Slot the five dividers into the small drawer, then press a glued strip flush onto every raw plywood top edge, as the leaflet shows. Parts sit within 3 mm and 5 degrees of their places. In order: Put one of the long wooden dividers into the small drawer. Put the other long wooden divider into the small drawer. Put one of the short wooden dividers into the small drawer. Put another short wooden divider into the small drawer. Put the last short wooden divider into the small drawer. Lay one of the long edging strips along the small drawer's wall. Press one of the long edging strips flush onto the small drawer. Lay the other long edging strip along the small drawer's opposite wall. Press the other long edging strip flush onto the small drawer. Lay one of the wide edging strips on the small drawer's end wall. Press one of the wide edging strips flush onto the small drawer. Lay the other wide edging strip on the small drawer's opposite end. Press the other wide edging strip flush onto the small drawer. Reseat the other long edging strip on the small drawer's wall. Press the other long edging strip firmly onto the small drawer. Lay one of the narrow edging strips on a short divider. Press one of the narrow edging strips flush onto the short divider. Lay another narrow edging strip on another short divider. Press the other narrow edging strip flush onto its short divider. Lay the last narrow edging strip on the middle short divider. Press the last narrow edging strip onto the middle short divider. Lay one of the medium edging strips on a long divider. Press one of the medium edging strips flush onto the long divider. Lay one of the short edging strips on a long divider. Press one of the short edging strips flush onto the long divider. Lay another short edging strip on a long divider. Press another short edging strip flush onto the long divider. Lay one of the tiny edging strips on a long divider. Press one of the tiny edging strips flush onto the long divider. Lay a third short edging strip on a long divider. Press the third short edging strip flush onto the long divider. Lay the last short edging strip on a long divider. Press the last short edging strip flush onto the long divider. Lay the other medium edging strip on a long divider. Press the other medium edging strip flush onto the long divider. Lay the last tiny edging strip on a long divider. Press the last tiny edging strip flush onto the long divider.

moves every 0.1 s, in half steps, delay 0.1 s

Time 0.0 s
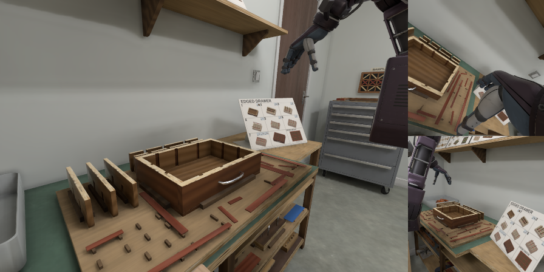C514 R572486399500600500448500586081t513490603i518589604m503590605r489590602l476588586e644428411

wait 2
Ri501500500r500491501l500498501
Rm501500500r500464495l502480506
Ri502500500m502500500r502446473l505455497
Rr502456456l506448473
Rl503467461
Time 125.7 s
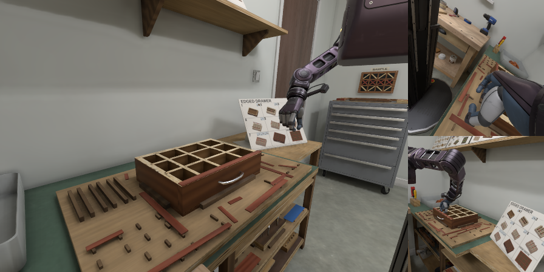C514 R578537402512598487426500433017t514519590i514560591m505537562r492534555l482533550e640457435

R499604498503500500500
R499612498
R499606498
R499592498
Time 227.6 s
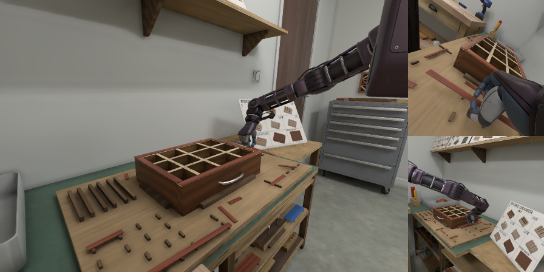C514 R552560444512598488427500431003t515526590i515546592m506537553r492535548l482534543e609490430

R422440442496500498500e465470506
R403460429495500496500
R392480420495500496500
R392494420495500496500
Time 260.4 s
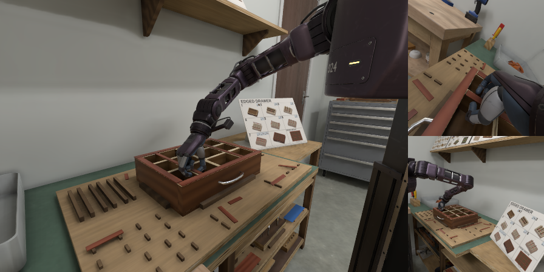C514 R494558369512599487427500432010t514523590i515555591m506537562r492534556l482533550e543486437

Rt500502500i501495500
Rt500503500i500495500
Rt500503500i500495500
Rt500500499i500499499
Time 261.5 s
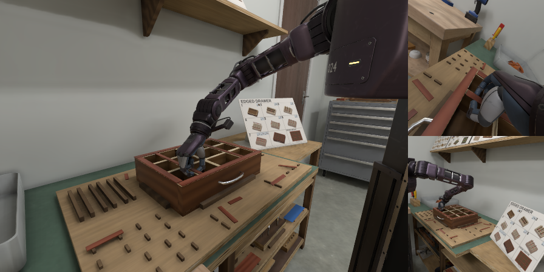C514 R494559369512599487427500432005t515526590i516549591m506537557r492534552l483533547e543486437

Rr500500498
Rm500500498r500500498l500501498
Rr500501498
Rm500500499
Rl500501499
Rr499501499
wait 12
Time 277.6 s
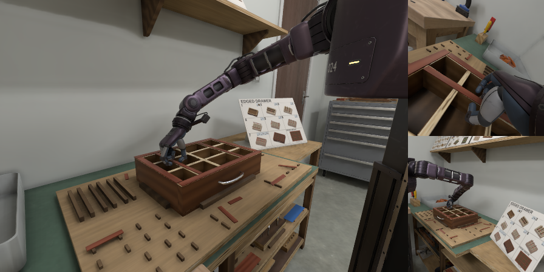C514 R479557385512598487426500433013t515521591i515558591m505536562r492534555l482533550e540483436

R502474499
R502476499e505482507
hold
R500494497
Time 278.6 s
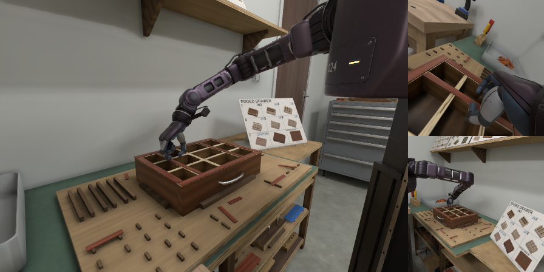C514 R479553385512598487426500433013t515522590i514558592m505536562r492534555l482533550e541480438

R514508512
R509510506
R503512500
R500514497
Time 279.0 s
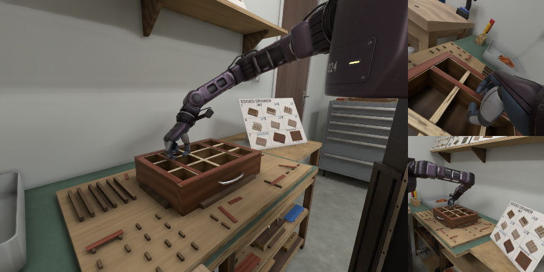C514 R482554388512598487426500433013t515522590i514558592m505536562r492534555l482533550e544481439

R500514497
R502510499
R502510499
hold
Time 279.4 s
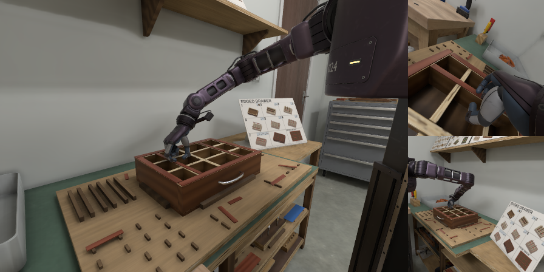C514 R481556388511599487426500433012t515522590i515557590m505536562r492534555l482533550e543482438

hold
hold
R500492497
R497482492i499502503
R488486484
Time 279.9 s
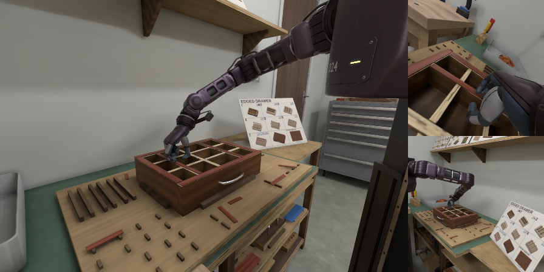C514 R481555388512598487426500433013t515522590i514557592m505536562r492534555l482533550e543481438

R483500480i499500500
R487514485500502500500i500499499
R494520492
R500514497
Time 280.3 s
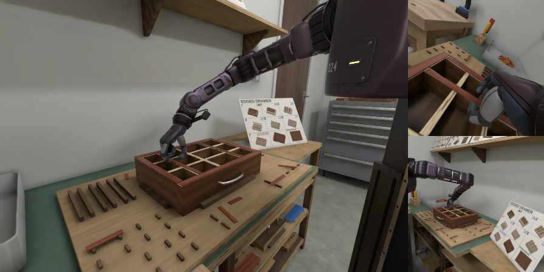C514 R478556385512598487425500433013t515522590i514558592m505536562r492534555l482533550e540483437

hold
hold
Rt500505500i501495500
hold
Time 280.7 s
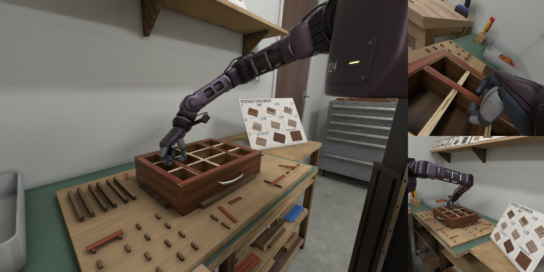C514 R479557385512598487425500434012t515522590i514557592m505536562r492534555l482533550e540483436

Ri501495500
Ri500495500
Ri500495500
Rt500501500i500495500
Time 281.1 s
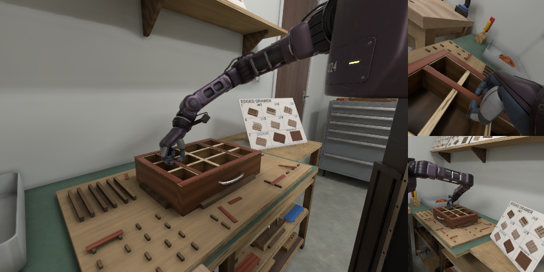C514 R479557385512598487425500434004t515527590i515550592m505536562r492534555l482533550e540483436

Rt500502500i501494499
Rt500503498i501495497
Rt502512493i503488491m500500498r500500498l500500498
Rt503520487i505481484m500500497l501500498
Rt502517490i504483488m500500498
Rt500506498i501494497m500500501r500500501l500500501
Rt500498500i500501500
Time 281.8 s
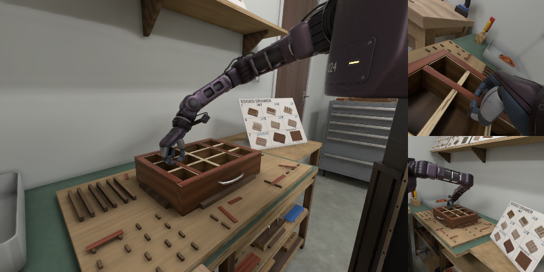C514 R478557385512598487425500433002t514528590i515548592m505536561r492534554l482533549e540483436

Rt500496501i500503500m500500502
Rt500494501i500505500r500500501l500500501
Rt500492500i499510499
Rt500497500i499507500
Ri499504500
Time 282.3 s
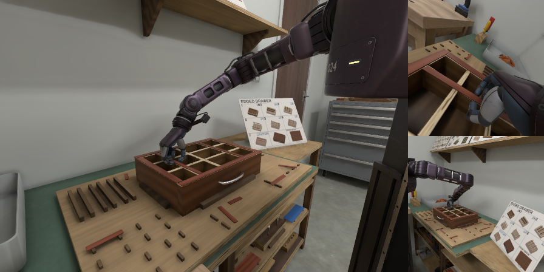C514 R479557385512598487425500434013t514521590i515556592m505536562r492534555l482533550e540483436

hold
R500490497
R500480497
R500474497
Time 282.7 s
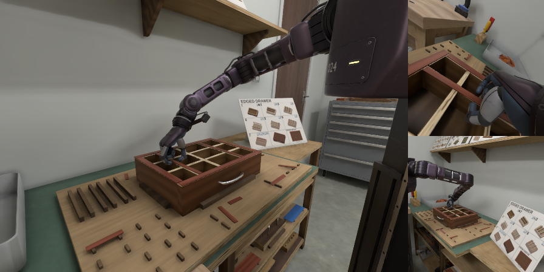C514 R478556385512598487425500433013t514521591i514558592m505536562r492534556l482533550e540482437

R502474499
hold
hold
R500498497
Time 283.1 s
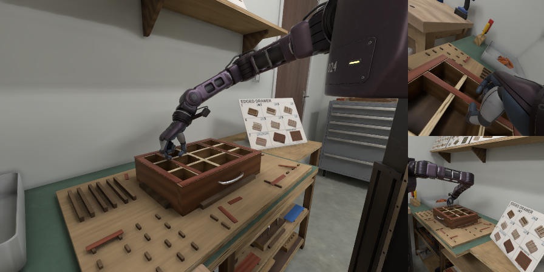C514 R479552385512598487425500434013t514521591i514558592m505536562r492534556l482533550e541481438

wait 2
R511498485t500497500i500502500e498490501
R525498470500498500500
R546500450
R559500438
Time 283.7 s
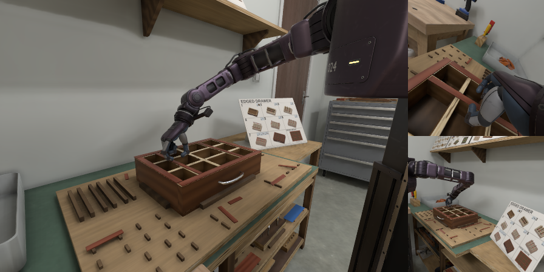C514 R482552382512598487426500433016t514519590i514559592m505536562r492534556l482533550e541479438

R564500435500498500500
R556502441
R537512459
R518524480
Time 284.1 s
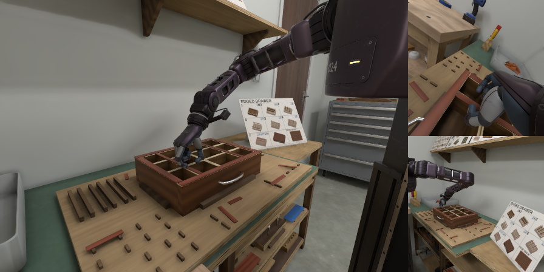C514 R494553369512598487426500432017t514519590i514560592m505536562r492534556l482533550e542481438

R505528494
R502526499
R500516497
hold
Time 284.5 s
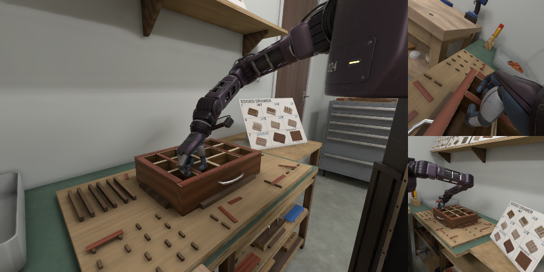C514 R494558368512598487426500432017t514519590i514560592m505536562r492534556l482533550e542484437

hold
Rt500505500i500494500
hold
hold
Ri501494500
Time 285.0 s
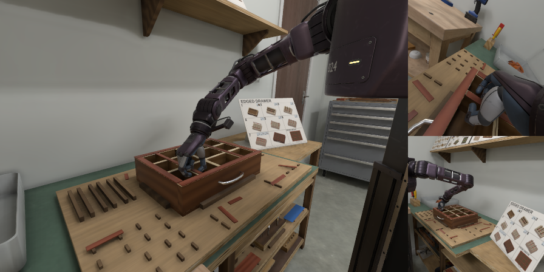C514 R494558368512598487426500432012t514522591i514556592m505536562r492534556l482533550e541484437

Rt500502500i501494500
Rt500502500i501494500
Rt500503500i500494500
Rt500500499i500498499
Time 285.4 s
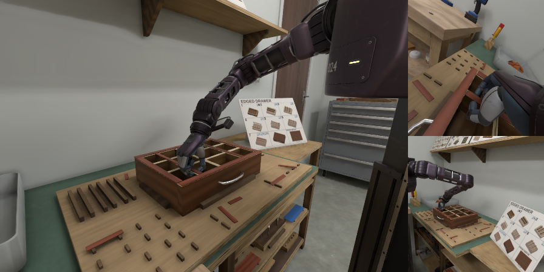C514 R494558368512598487426500432006t514524591i515550592m505536562r492534556l482533550e541484437

Rt500502498i500497497m500500499r500500499l500500499
Rt500502498i501496496m500500497r500500497l501500498
Ri501496497m500500498r500500498
Rt501500500i500500499
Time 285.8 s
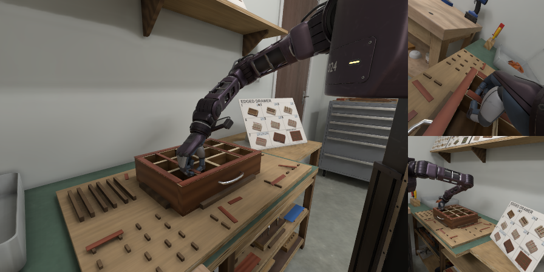C514 R494558368512598487426500432004t514526589i515548591m505536561r492534554l482533549e541484437

Rt500497502i499505500m500500502r500500501l500500501
Rt500495502i499509500r500500502
Rt499496501i499508500
Rm500500501l500500501
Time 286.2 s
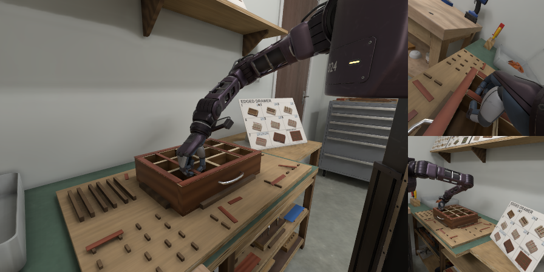C514 R494558368512598487426500432008t515524591i515553591m505536561r492534554l482533549e541484437

hold
hold
R500498497
R500486497
R500474497
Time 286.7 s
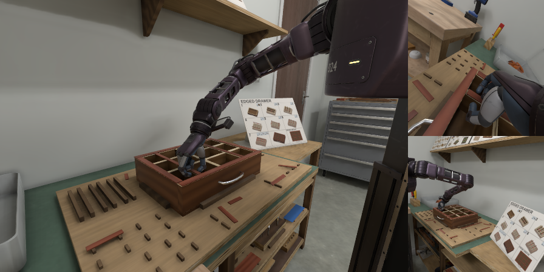C514 R494558368512598487426500432012t514522591i514558591m505536562r492534555l482533550e542484437

R502468499
R503472498
R502482499
hold
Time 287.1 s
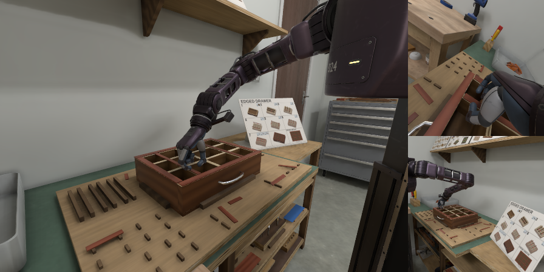C514 R494552368512598487426500432012t514522591i514558591m505536562r492534555l482533550e543481438

hold
hold
hold
R488500511t500497500i500503500
R473500527
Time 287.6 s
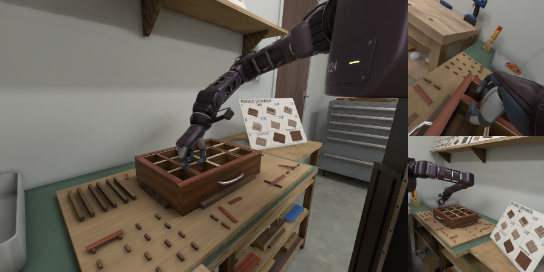C514 R494552369512598487427500432013t514522591i514558591m505536562r492534555l482533550e543481438

R452500549
R436500565
R424500579
R420500584
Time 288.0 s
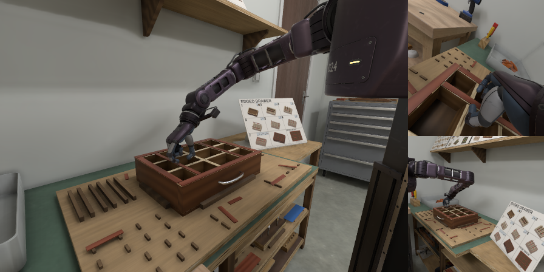C514 R484552379512598487426500432017t514519591i514560591m505536562r492534555l482533550e541479438

R422500580
R434500566
R458510545
R481522521
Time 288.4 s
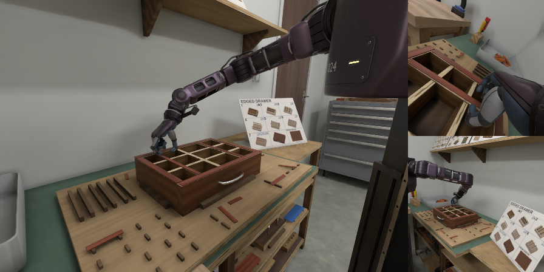C514 R469553395512598487427500432017t514519591i514560591m505536562r492534555l482533550e538482435

R493528505
R500526500t501505500i500495500
R502516499
hold
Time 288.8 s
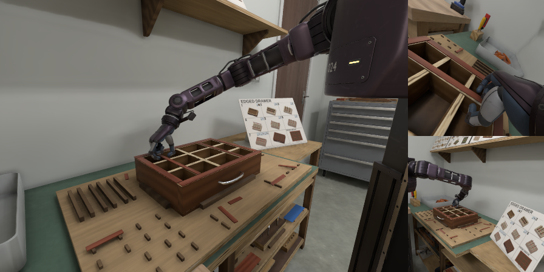C514 R468558397512598487427500432014t514521591i514558591m505536562r492534555l482533550e536486433

Ri500495500
Rt500501500i501495500
Rt500501500
Rt500502500i501495500
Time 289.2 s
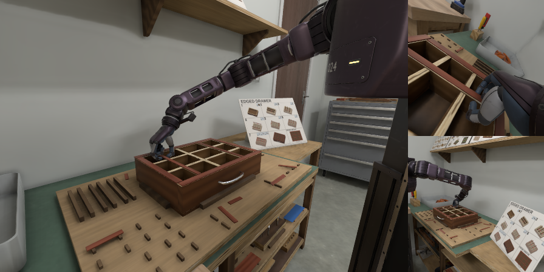C514 R468558397512598487426500432007t515524591i515552591m505536562r492534555l482533550e536486433

Rt500503500i500495500
Rt500503500
Rt500503500i500501500
Rt500499499i500499499
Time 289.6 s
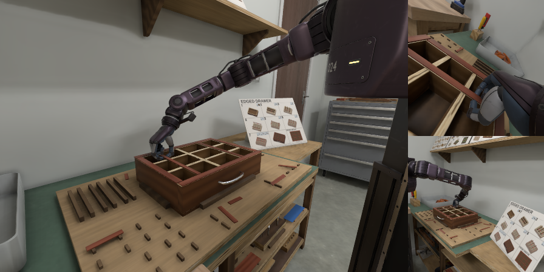C514 R468558397512598487426500432003t515527591i515549592m505536562r492534555l482533550e536486433

Rt500501498i501496498m500500499r500500499l500500499
Rt500502498m500500498
Rt500501500i500499500m500500499
Rt500499501i499502500m500500501r500500501l500500501
